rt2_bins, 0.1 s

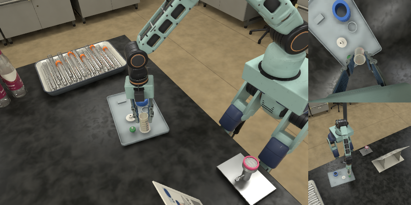R 536 -179 78, 0 0 -100, -84 54 0, 37. Base. Camera 812 403 763, -35 -63 -69, -85 53 -5

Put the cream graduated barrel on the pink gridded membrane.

0 127 130 137 128 128 128 204 128 128 128
